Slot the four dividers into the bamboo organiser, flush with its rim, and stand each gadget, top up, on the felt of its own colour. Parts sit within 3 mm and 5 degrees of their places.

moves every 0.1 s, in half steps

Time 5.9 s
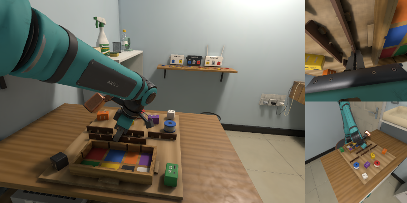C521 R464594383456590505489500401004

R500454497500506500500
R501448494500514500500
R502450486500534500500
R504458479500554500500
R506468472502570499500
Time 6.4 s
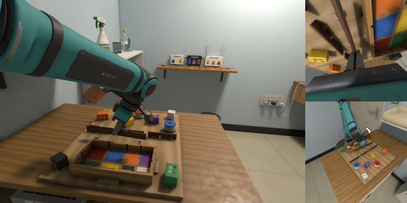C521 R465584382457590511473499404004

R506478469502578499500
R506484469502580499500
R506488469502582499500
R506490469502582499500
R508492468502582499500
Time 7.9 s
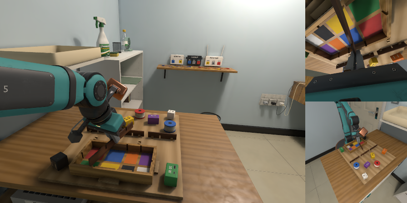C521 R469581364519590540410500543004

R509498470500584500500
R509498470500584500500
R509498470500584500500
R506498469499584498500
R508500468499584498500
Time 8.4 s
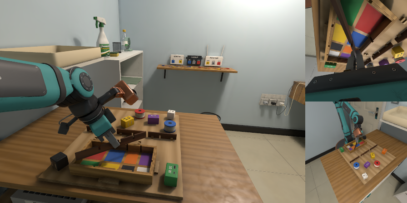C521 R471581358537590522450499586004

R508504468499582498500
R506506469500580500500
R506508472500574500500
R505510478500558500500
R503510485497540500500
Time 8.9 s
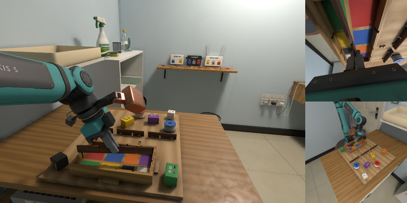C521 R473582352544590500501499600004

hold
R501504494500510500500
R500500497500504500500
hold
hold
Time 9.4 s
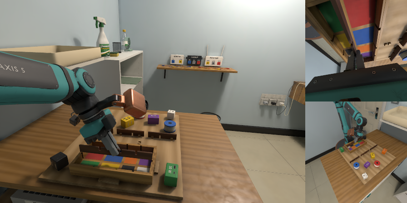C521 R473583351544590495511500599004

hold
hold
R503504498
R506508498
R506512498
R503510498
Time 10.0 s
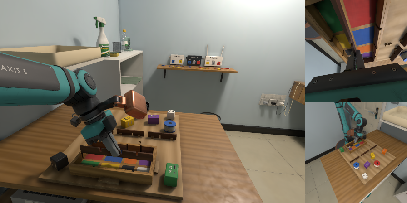C521 R474585351544590495511500599004

R496506498
R494504499
R494506499
R497506500
R499506498
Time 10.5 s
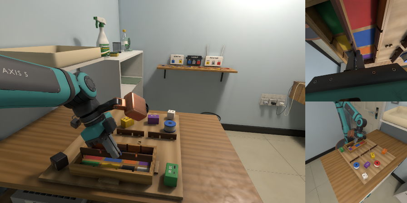C521 R473586351544590495511500599004

R502504499
R502510499
R502516499
R500520497
R500520497
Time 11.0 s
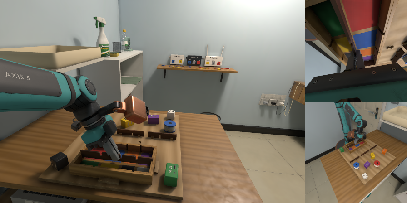C521 R473589351544590495511500599004

R499516498
R499510498
R499506498
hold
hold
R500500497500500500512
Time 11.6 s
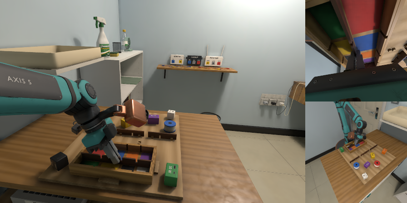C521 R473591351544590495511500599004

hold
hold
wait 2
R500498500
hold
hold
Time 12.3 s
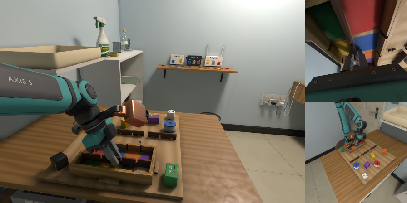C521 R473592351544590495511500599016

R499484498
R499468498
R499452498
R503446500
R513450513
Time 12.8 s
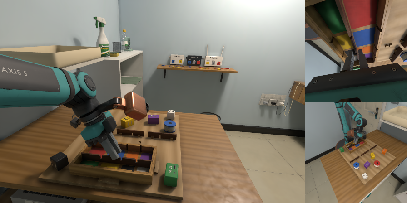C521 R473585351544590495511500599016

R528458529
R552470556
R574478580
R591486599
R599492608
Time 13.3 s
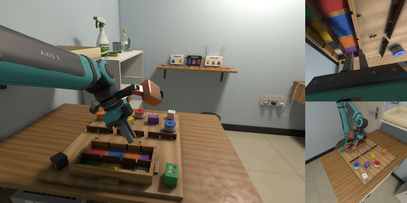C521 R486579366543590495511500599016

R601496611500500497500
R601498611
R595502603
R585508591
R564514567
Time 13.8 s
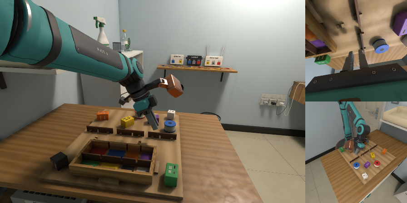C521 R505580387544590494511501599016

R539518543
R519512521
hold
hold
hold
hold
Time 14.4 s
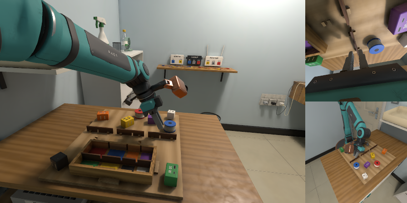C521 R509582391544589495511500599016

R506512498
R513526497
R520542497
R523548494
R522546495
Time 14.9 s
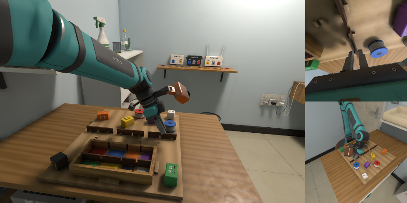C521 R513589391544589495511500599016

R519538495
R513524497
R508512497
hold
hold
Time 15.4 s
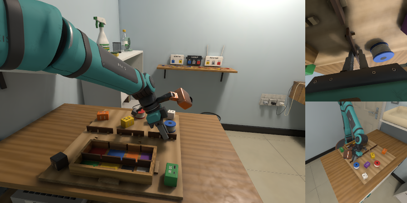C521 R515594391544589495511500599016

hold
R499498498500500500484
hold
hold
R499498498
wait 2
R499484498
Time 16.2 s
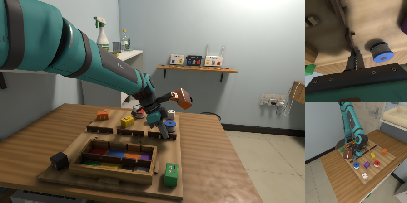C521 R515594391544589495511500599004

R495468497500498500500
R481446489500486500500
R465436479502472499500
R439438465502452499500
R419450452502434499500
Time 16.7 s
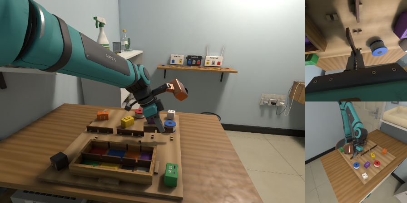C521 R509584387545589503493500600004

R402466445500422500500
R399478440500416500500
R396488440501414502500
R396494440501414502500
R396496440501414502500
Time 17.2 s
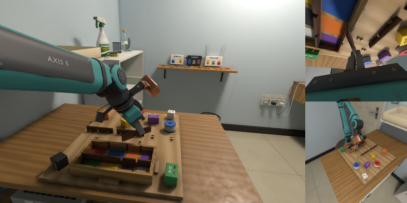C521 R488580375536589527438501579004

R395498438501414502500
R395500438501414502500
R396502440500416503500
R402506445500422503500
R416510452500430503500
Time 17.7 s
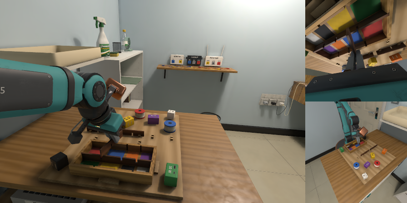C521 R467581363515589543405501531004

R437514463500448503500
R457516475500466503500
R477512487501482502500
hold
R498502497500498500500
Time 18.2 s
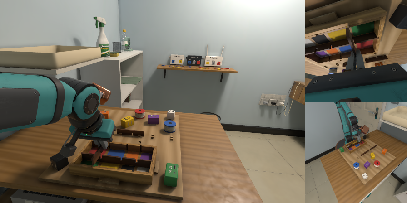C521 R460584359505589545401500511004

hold
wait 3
R501502502
R501508504
R501510504
R500510500
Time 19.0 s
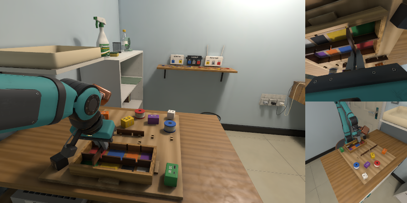C521 R460585360505589545401500511004

R499506496
R501504494
R499506496
R499506496
R500506497
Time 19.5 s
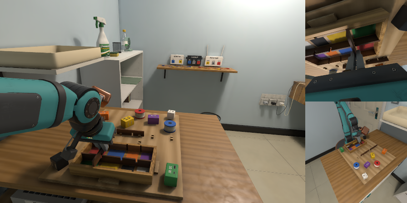C521 R460586360505589545401500511004

R500504500
R500510500
R500518500
R500522500
R500522500
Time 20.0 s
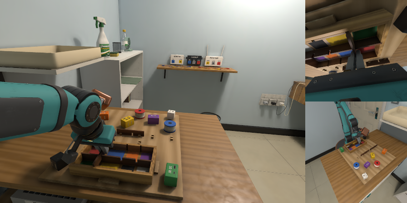C521 R461589360505589545401500511004

R499516498
R500510497
R500504497
hold
hold
R500500500500500500511
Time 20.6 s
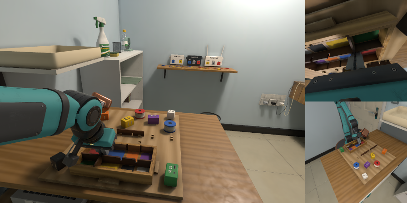C521 R461591360505589544401500511004

hold
hold
hold
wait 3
R500484497
R500470497
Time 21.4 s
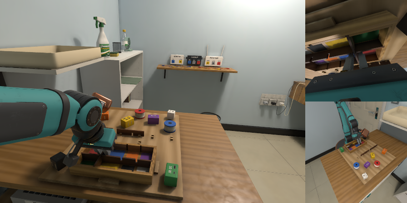C521 R461591360505589544401500511015

R500452497
R500446500500498500500
R503450508500490500500
R509460518500476500500
R517472535500456500500
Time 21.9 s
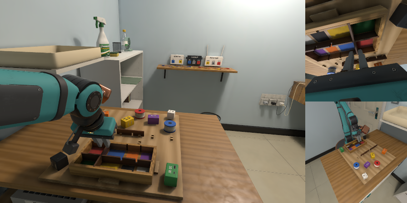C521 R461582361503589545400500507015

R526480548500438500500
R530486558501424502500
R533490563501418502500
R534494565501414502500
R534496565500414500500
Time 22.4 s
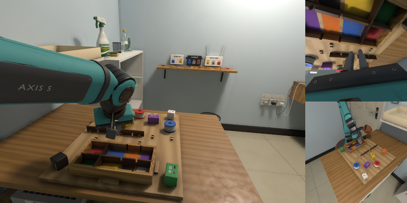C521 R467579372481589540410500457015

R534498565500414500500
R534498565500414500500
R534500565500414500500
R534502565500414500500
R531506562500418500500
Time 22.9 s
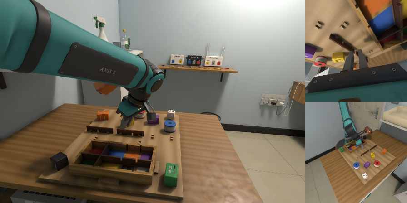C521 R474579386461590522451500413015

R526510556500426500500
R521514542498444501500
R512514528498462501500
R506510513500480500500
R501504504
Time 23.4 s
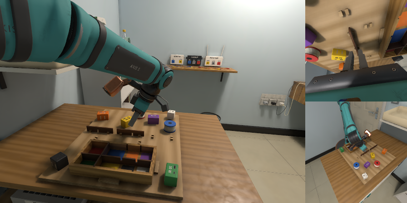C521 R478582395456589505488500401015

hold
R499498498500500500500
hold
hold
R492512499
R484526500
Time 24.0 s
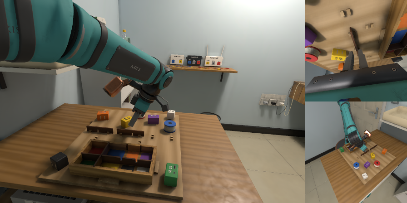C521 R478583395456589505489500401015

R476542502
R473548501
R474544503
R480536501
R486524501
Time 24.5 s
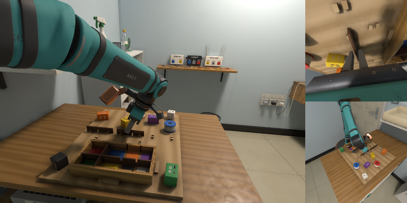C521 R473592396456589505489500401015

R492514499
hold
hold
hold
R498498497500500500485
hold
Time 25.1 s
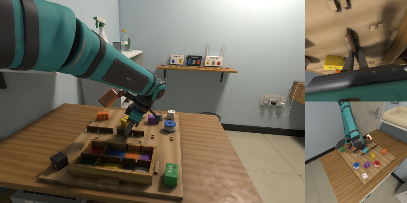C521 R473594396456589505489500401015

hold
hold
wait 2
R499484498
R499468498500502500500
R500448487500514500500
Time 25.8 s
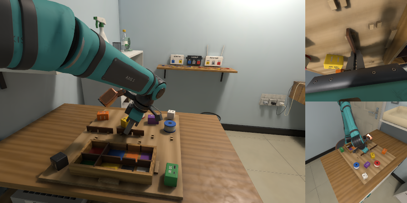C521 R472592396456589505489500401004

R502440473500528500500
R504442456502550499500
R505454442502566499500
R506468434502578499500
R508478430500582500500
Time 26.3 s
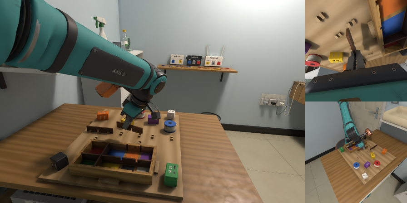C521 R473582387460590520456500410004

R507486428500584500500
R507492428500584500500
R507496428502584499500
R508498427502582499500
R508500427502582499500
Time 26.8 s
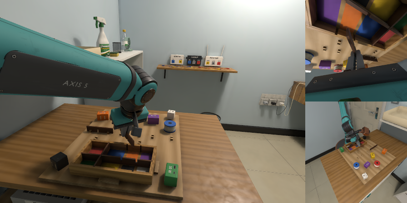C521 R475581373478589539413499451004

R508502430502582499500
R508504433499578498500
R505506439499572498500
R505510452500554500500
R504512466502538499500
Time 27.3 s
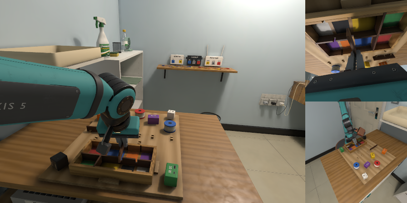C521 R477582360501590544400500502004

R503510482
hold
hold
hold
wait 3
R500502500
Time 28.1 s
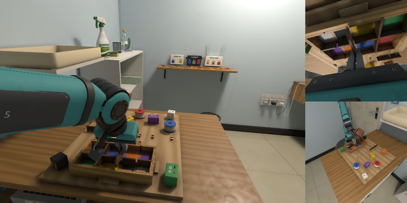C521 R477584358505589545401500511004

R500506500
R500510500
R499510498
R499506496
R498504494
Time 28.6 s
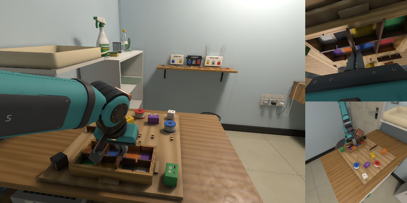C521 R477586358505589545401500511004

R499506496
R499506496
R499506498
R500504500
R500510500
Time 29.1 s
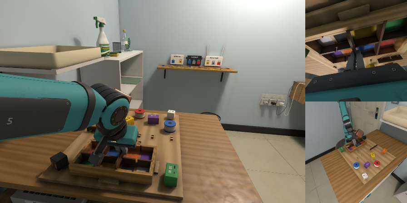C521 R477587358505589545401500511004

R500518500
R499522498
R499520498
R499514498
R499510498
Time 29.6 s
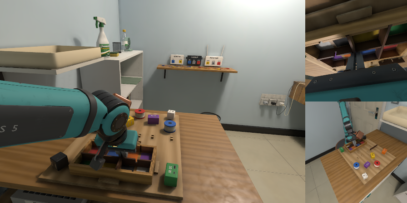C521 R477591358505589545401500511004

R500506497
hold
R500502497500500500500
hold
R500502500
hold
R500502500500500500511
R500500500
hold
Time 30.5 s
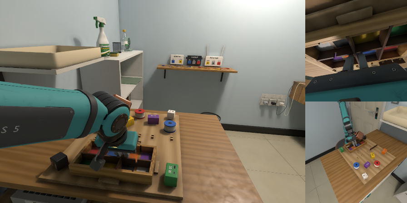C521 R477592358505589544401500511015

hold
hold
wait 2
R500484497
R500470497
R500452497
